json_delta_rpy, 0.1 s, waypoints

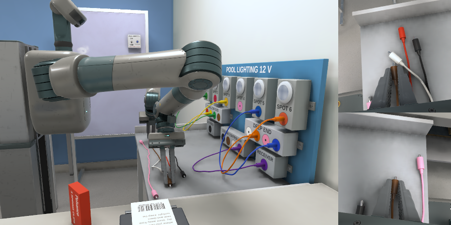R 413 -266 17, -3 -50 -86, -100 6 0, 14. L 420 274 23, 2 50 -86, 100 -4 0, 14. Base. Camera 259 -982 388, 21 96 -18, 98 -21 0

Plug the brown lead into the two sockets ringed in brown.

{"right": {"position": {"x": -0.1, "y": 0.0, "z": 14.4}, "rotation": {"roll": 0.3, "pitch": 0.0, "yaw": 0.1}, "grip": 0.00}, "left": {"position": {"x": -0.5, "y": 0.5, "z": 12.2}, "rotation": {"roll": 0.1, "pitch": 0.0, "yaw": -0.1}, "grip": 0.00}, "base": {"forward": 0.4, "left": -0.1, "turn_left": 0.0}}
